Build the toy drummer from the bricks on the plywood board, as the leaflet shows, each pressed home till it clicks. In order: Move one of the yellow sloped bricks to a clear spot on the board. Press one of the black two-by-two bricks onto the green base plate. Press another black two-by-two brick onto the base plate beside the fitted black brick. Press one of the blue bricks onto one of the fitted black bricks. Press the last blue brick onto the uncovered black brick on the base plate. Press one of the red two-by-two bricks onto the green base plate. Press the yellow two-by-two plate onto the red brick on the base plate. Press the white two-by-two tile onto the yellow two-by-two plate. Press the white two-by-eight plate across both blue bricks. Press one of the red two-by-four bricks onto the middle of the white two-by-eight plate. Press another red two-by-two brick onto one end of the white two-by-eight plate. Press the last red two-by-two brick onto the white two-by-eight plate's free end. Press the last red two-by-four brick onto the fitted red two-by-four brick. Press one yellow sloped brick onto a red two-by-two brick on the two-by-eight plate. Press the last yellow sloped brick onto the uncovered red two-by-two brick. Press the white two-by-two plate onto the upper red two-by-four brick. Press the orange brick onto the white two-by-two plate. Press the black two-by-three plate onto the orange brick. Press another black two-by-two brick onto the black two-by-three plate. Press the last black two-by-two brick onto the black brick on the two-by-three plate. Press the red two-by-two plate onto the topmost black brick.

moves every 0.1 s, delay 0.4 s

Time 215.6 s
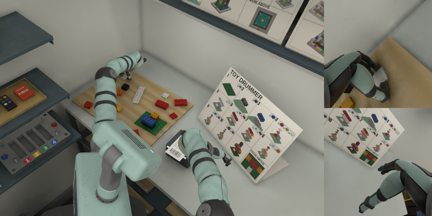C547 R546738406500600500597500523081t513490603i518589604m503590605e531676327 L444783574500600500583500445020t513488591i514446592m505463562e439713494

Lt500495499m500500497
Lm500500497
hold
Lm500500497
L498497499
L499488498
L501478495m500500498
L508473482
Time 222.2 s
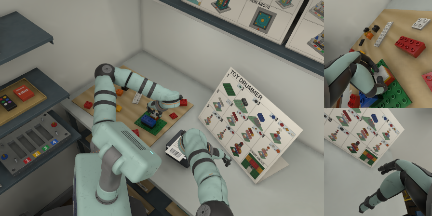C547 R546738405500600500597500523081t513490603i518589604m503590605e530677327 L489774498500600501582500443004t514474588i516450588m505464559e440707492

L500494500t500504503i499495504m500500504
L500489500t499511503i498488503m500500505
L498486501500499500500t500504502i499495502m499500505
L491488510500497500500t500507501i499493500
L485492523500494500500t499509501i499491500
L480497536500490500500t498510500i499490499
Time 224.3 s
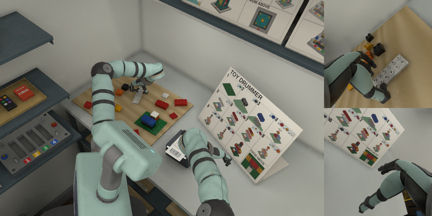C547 R546738406500600500597500523081t513490603i518589604m503590605e531676327 L467778539500600500597500476028t513489591i513433592m505464562e436704490

hold
hold
hold
L498504499
L498509499t500497500i501503500
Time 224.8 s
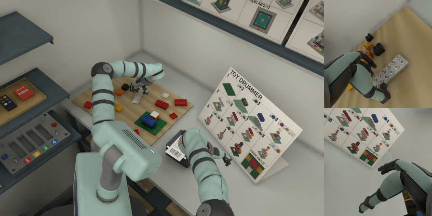C547 R546738406500600500597500523081t513490603i518589604m503590605e530676327 L467778539500600500597500476028t513489591i513433592m505464562e436704490

L499509499t500495500i501505500
L499507499
L499503498t500496500i500505500
Li500505500
Li500505500
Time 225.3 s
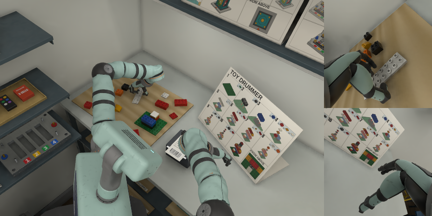C547 R546738406500600500597500523081t513490603i518589604m503590605e530676327 L467781539500600500597500476027t513488591i513434592m505464562e437705491

Lt501499500i501505500
Lt501498500i501505500
Lt500501500i500501500
Lt500498499i500502499
Lt500495498i501504498m500500498
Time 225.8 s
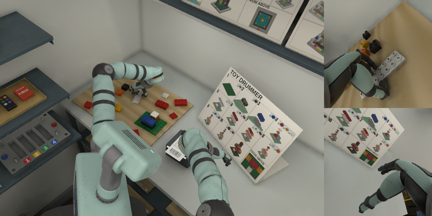C547 R546738406500600500597500523081t513490603i518589604m503590605e531676327 L467783539500600500597500476018t513483591i514440591m505464562e437706491

Lt500494498i501505498m500500497
Lt500495499
L499497499t500494499i501507498m500500497
L499489498500499500500
L500480496500497500500m501500497
L502478487500492500500
L505481478500486500500
L506486473500483500500m500500497
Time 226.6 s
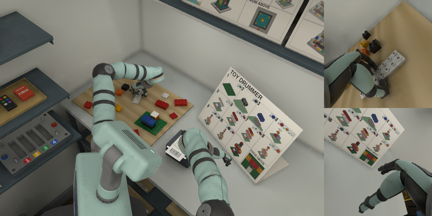C547 R546738406500600500597500523081t513490603i518589604m503590605e530676327 L467783539500600500597500476016t514481590i514442591m505464559e437706491

L506490472500482500500
L507492472500482501500
L506492472499482501500
L506492472499482500500m500499499
L506491472499482500500e499504502
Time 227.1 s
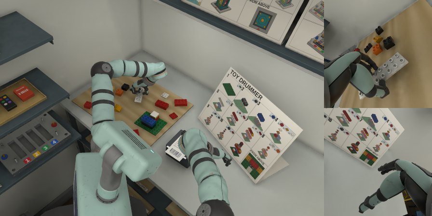C547 R546738406500600500597500523081t513490603i518589604m503590605e530676327 L470774531500600500600500494016t514482591i515442591m506464556e436703490

L506491471499482500500
L507492472500482500500
L507493472500481500500
L506492472499481500500
L506492471499482500500
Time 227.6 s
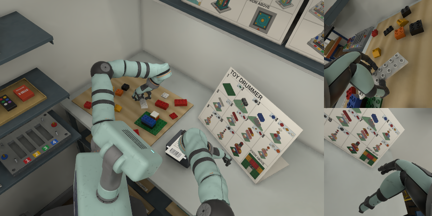C547 R546738406500600500597500523081t513490603i518589604m503590605e530676327 L474770517500600500596500528016t514482591i515442591m506463553e436703490

L506491472499482500500
L506491472499482500500
L507493472499482500500
L506497474499483500500
L505500478500486499500
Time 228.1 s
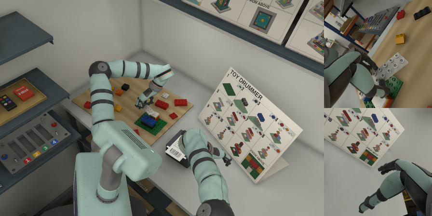C547 R546738406500600500597500523081t513490603i518589604m503590605e530676327 L478767502500600501581500558016t514481591i515442591m506463553e434702489

L502500487500492499500
L500499495499497500500
hold
hold
L500505499500499500500
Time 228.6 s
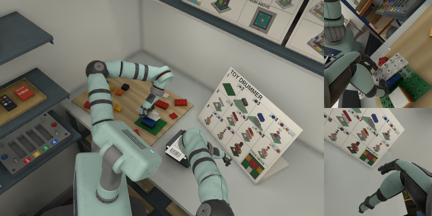C547 R546738406500600500597500523081t513490603i518589604m503590605e530676327 L482765489500600501560500580016t514481591i515442591m506463553e432700488

L500510499500498499500
L499509499
L499505499
L499503499
L499503499
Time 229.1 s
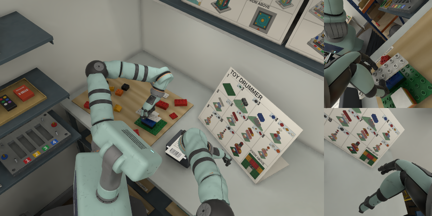C547 R546738406500600500597500523081t513490603i518589604m503590605e530676327 L483766488499600500557501582016t514481591i514442591m506463553e432701488

L499502499
L499501499
L499501499
L499502499
hold
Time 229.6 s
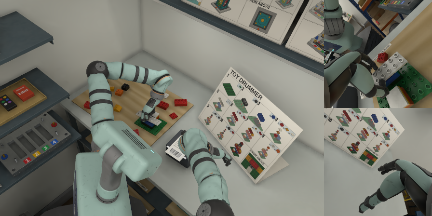C547 R546738406500600500597500523081t513490603i518589604m503590605e530676327 L483770488500600499556500583016t514481591i514442591m506463553e433701488

hold
L499500499t500496499i500505499
L499499499t500499500i500502500
Lt500501500i500499500
L499498499t500502500
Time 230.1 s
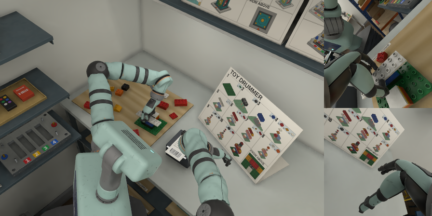C547 R546738406500600500597500523081t513490603i518589604m503590605e530676327 L483771488501600500556500583016t514481591i514442591m506463553e433701489

Lt500503500i500498500
L499497499t500503500i500497500
L499494499501501500500t499505500i499494500m500500501
L500490499t500497500i500503500m500501510
L500491499500501500500t501495500i500505500
L499494499t501491500i500505500
Lt501496500i501505500
hold
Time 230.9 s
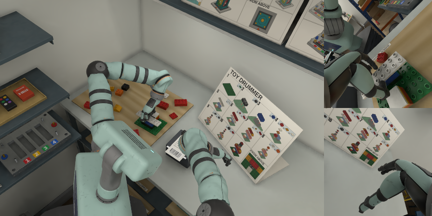C547 R546738406500600500597500523081t513490603i518589604m503590605e530676327 L483770488500600500556500583022t513485591i514438592m506463553e432701488

hold
L499501498t500499500
L499504498t500498500
L499506499t500498500
L499506499t500500499i500502499m500500499
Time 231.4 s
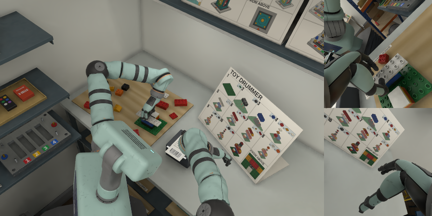C547 R546738406500600500597500523081t513490603i518589604m503590605e530676327 L483767488500600500557500582012t514479591i515444592m506464563e432701488

L499505499t500498498i500504498m500500498
L500506500i500505499m500500497
L500508500t500496499
L499510500i501506500m500500497
L499510500i501506499m500500497
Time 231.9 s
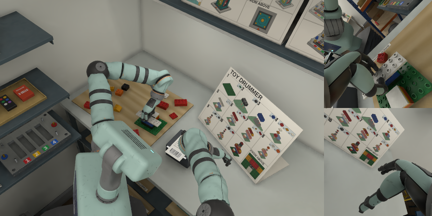C547 R546738405500600500597500523081t513490603i518589604m503590605e530676327 L483770488500600500557500582010t514477591i515446591m506464563e433701489

hold
Lt500496499m500500497
hold
hold
L498501500t500498500i500503500
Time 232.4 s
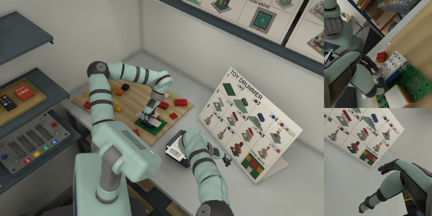C547 R546738405500600500597500523081t513490603i518589604m503590605e531676327 L483771488500600500557500582009t515477589i515446590m506464558e433702489

L498492500t500501500i500500501m500500501
L498487500i500499500
L498485498500500500500t500503500i500497500
L499489497t499507501i499493500m500500503
Lt499507502i499492501m500500504
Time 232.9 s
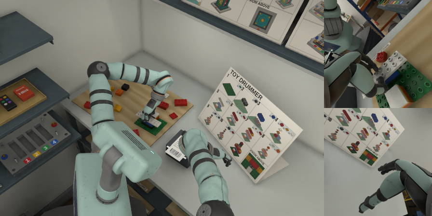C547 R546738406500600500597500523081t513490603i518589604m503590605e531677327 L483771488500600500557500582008t515476589i515447590m506464556e433702489

Li499493501m500500504
Lm500500503
R499498499 Lm500500502
R498494498e498496501 L498494498i500499501e500500502
R497487498e494488501 L498487498e499492502
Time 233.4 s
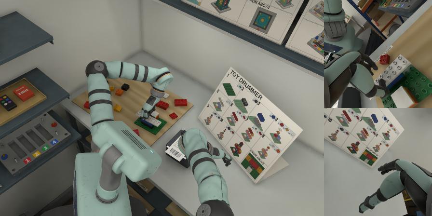C547 R546738405500600500597500523081t513490603i518589604m503590605e530676327 L483766488500600500557500582018t514483590i514440590m506464559e432700488

R497479498500500499500e491480501 L498480498e500485502
R498475498e491477501 L498476499500500499500e500482502
R499472499e491476501 L498472499m500500501e499482502
R499474499e492477501 L499474499e499485504
R500478499e493479501 L500478499501500500500e499488505
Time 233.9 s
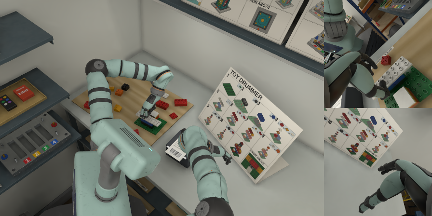C547 R546734406500600500597500524081t513490603i518589604m503590605e529673327 L483763488500600500557500582021t514484591i514437592m506464562e432698488

R500479499e493479501 L500478499e499488504
R500479499e494480501 L500478499e499489504
R500479498e495481501 L499479498e500490504
R500480498e495481501 L499480498e500490504
R500480499e495481502 L499480498e500490503
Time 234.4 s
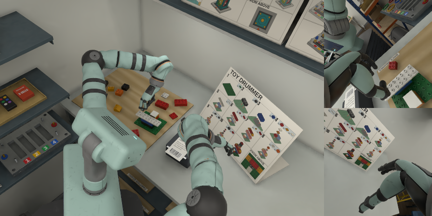C547 R545720406501600499597499524081t513490603i518589604m503590605e523660327 L482749488501600500557499582021t514484591i514437592m506464563e430688489

R500479499e495481502 L500479499500500500500e500490503
R500480499e495481502 L500479499e501491503
R500482499e496482502 L500480499e501491503
R500486498e497483503 L499485499500500501500e501491503
R500492498e499490502 L499492498
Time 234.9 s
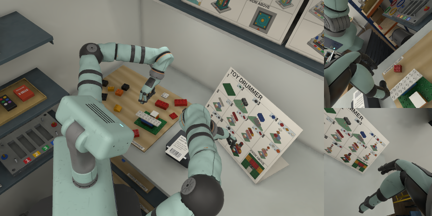C547 R546709406501600499597500523081t513490603i518589604m503590605e520649327 L482738488501600500557499582021t514484591i514437592m506464563e429681490

R500498499501500501500e500498502 L500497498
hold
R500498499500500500500
R499497498
hold
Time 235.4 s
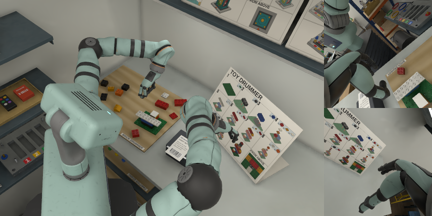C547 R546703406500600499597500524081t513490603i518589604m503590605e518639327 L482731488500600500557500582021t514484591i514437592m506464563e429676492

R498497498 B500500495
B500500481
B500500466
B500500458
L500498498 B500500462
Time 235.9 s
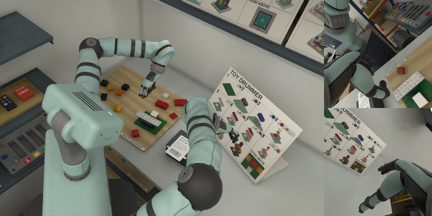C547 R546703406500600500597500523081t513490603i518589604m503590605e518639327 L483732488500600500557500582021t514484591i514437592m506464563e429676492

B500500477
hold
hold
hold
hold
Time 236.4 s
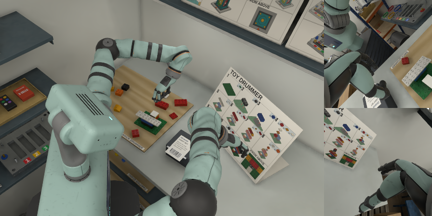C547 R552703392500600500599500511081t513490603i518589604m503590605e514639318 L499732481500600500567500574021t514484591i514437592m506464563e445677492

hold
hold
Lt500501501i499498502m500500501
Lt500505507i500493508m499499511
Lt500514513i501483513m498488529
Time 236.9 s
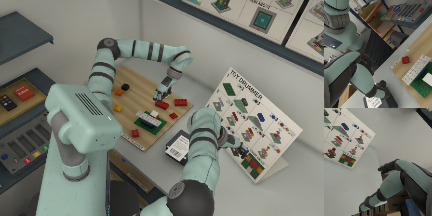C547 R551703392500600499599500511081t513490603i518589604m503590605e513639317 L499732482500600500567500574021t514484591i514437592m506464563e446676492

Lt501522512i502478510m498463540
Lt501521506i504483504m499454531
Lt499513501m500458515
Lt498506498i503498499m500476502
Lt498502499m500488500
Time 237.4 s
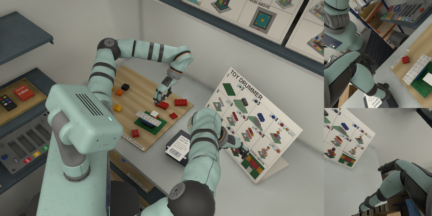C547 R551703392500600500599500511081t513490603i518589604m503590605e513639317 L499731481500600500567500574037t514492601i514424603m504460582e446676492

Lt499499500i501498499m500499499
L498505506500499500500t500493501i500504500m500508500
L498516517500497500500t500488501i500509500m500512500
L499525525500495500500t500485501i500508499m500512500
L499529529500495500500t500488500m500512500
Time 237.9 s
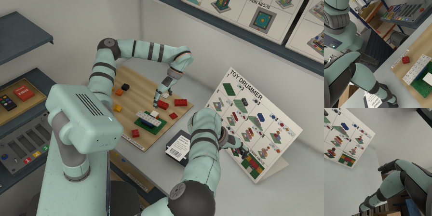C547 R551703391500600500599500511081t513490603i518589604m503590605e513639317 L499731481500600500567500574080t513510603i518415605m503412605e446676492

L499531531501495500500t500489500i500506499m500511500
L499531532501494499500t500494500i500504500m500505500
L499531532501494499500t500496500i500505500m500504500
L498531532501495500500t500498500i500505500
L499531531501495500500t500501500i501500500m500501500
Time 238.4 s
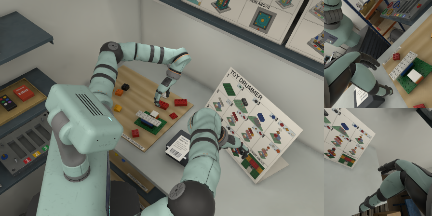C547 R551703392500600500599500511081t513490603i518589604m503590605e513639317 L499744493499600499562501578055t513494605i518425605m504427605e448681493

L499531531502495499500t500495500i500502500m500502500
L499527527502495499500t500499500i500502500m500501500
L499521522501496500500t500497500i500503500
L499512514t500501500
L500504504502499500500
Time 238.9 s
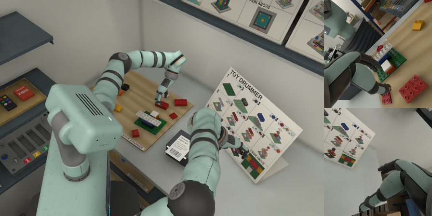C547 R551703392500600500599500511081t513490603i518589604m503590605e513639317 L498762512500600498553502585045t513489605i518431605m504433605e455694493

hold
hold
hold
hold
R499499499
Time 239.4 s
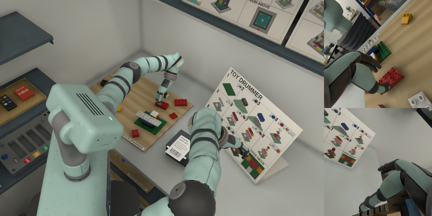C547 R551703392500600500599500511081t513490603i518589604m503590605e513639317 L498770520500600500549501587041t513487605i518433605m504434605e464703490

L499497498
L499497497
hold
hold
L498499498
L497507499
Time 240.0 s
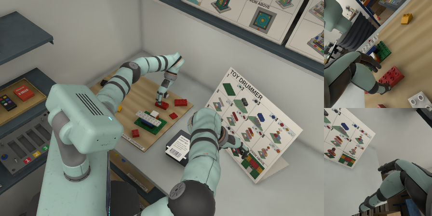C547 R551703392500600500599500511081t513490603i518589604m503590605e513639317 L498770520500600500549500587041t513488605i518433605m504434605e464703491

L497514499500501499500t500497500i500503500m500503500
L498515499t500495500i500505500m500505500
L499511498i500505500m500505500
L499505498t500495500i500505500m500505500
Lt500496500i500506500m500505500
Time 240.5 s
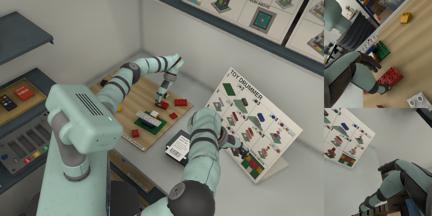C547 R551703392500600500599500511081t513490603i518589604m503590605e513639317 L498773520500600500549500587041t513488605i518434605m504434605e464704490

L498498498500500500500t500496500i500506500m500505500
Lt499500500i500501500m500501500
Lt500489497i500506498m500503498
Lt502478493i499512496m500506497
L499496498t503470490i499518494m500509497
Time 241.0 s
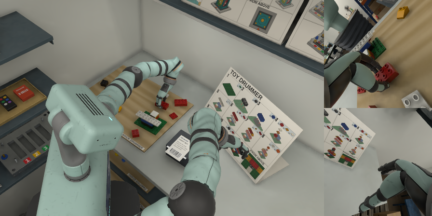C547 R551703392500600500599500511081t513490603i518589604m503590605e513639317 L498777520500600500549500587029t513483605i518441606m504441605e466708489

L498485496t503472490m500509497
L496474492i499519494m500510497
L488471480500501500500
L482472467500502500500
L478476459500503500500
